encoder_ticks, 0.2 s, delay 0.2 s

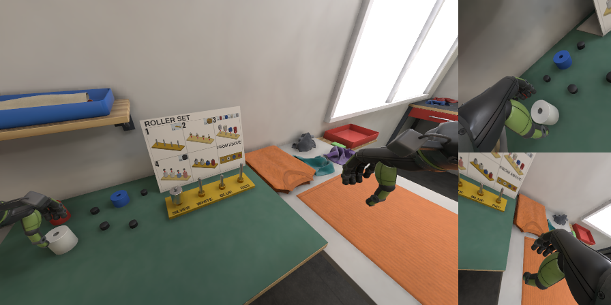R joints 89 76 -50 127 -93 95 -136, 378 -298 231, -1 0 -100, 100 9 -1, 49, tips 14 15 124, 21 79 125, 4 79 125, -13 80 122, -28 81 110. L joints 121 105 -111 121 65 -72 40, 374 490 87, 1 0 -100, -93 -37 -1, 73, tips 15 -3 125, 21 -91 126, 4 -91 125, -13 -92 122, -27 -90 109. Torso joints 352. Base. Head 0 32. Camera 110 1 495, 85 0 -52, 0 -100 0
3055,2918,1484,3497,995,3133,500,49,14,15,124,21,79,125,4,79,125,-13,80,122,-28,81,110,3423,3239,786,3421,2784,1226,2508,73,15,-3,125,21,-91,126,4,-91,125,-13,-92,122,-27,-90,109,352,0,0,2048,2050,2407

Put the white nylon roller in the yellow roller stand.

3055,2918,1484,3497,995,3134,500,50,15,14,124,21,79,125,4,79,125,-13,80,122,-28,81,110,3419,3238,785,3418,2781,1230,2510,74,15,-3,125,21,-91,126,4,-91,125,-13,-91,122,-28,-93,108,352,0,0,2048,2052,2407
